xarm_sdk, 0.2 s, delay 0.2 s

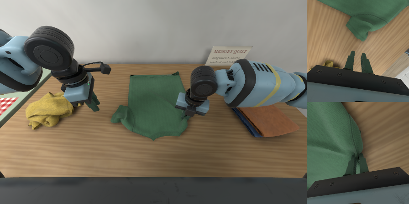R 450 -146 816, 1 0 -100, -35 -94 0, 11. L 441 219 914, 0 0 -100, -97 -25 0, 20. Base. Head 0 52. Camera 213 0 1225, 62 0 -79, 0 -100 0
right.set_servo_cartesian([449.8, -145.7, 815.9, -179.8, -0.3, -20.2])
right.set_gripper_position(84)
left.set_servo_cartesian([441.3, 218.5, 913.6, -179.9, 0.1, -75.3])
left.set_gripper_position(156)
base.move(0.0, 0.0, 0.0)
head.move(0.1, 51.9)

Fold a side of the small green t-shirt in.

right.set_servo_cartesian([449.2, -146.5, 812.9, -180.6, 0.1, -20.2])
right.set_gripper_position(45)
left.set_servo_cartesian([441.5, 218.3, 913.5, -179.9, 0.2, -75.3])
head.move(0.2, 51.9)
